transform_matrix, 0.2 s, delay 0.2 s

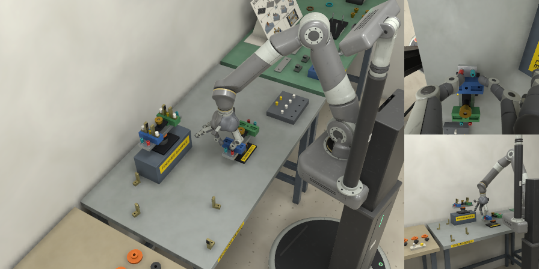R 465 221 139, 0 0 -100, 98 18 0, 30, tips 0 -28 176, 30 125 157, 0 25 178, -30 125 157. Base. Camera -455 1213 1494, 53 -49 -69, -72 -69 -6
matrix: -0.183 0.983 0.004 0.465 0.983 0.183 -0.002 0.221 -0.003 0.003 -1.000 0.139; gripper: 0.030; thumb: 0.000 -0.028 0.176; index: 0.030 0.125 0.157; middle: 0.000 0.025 0.178; ring: -0.030 0.125 0.157
base: 0.000 0.000 0.000

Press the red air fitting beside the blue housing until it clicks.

matrix: -0.195 0.981 0.002 0.463 0.981 0.195 -0.002 0.221 -0.002 0.001 -1.000 0.125; thumb: 0.000 -0.029 0.176; index: 0.030 0.124 0.157
